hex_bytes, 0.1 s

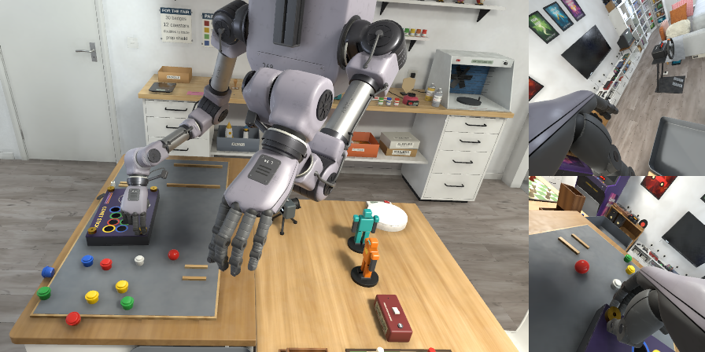R -341 773 999, 0 100 0, 10 0 -100, 15, tips 13 32 123, 22 62 125, 5 61 124, -12 43 56, -28 40 50. L -5 361 456, 0 100 0, 58 0 82, 96, tips 15 12 123, 26 -105 124, 5 -106 125, -16 -106 122, -40 -102 103. Base. Camera 1723, 3 48 87, 100 -7 0

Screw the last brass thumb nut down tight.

80280580080380B85CFF6800800800800800800800800800800800800800800800800800800800800800000800800800800800800800800800800800800800800800800800800
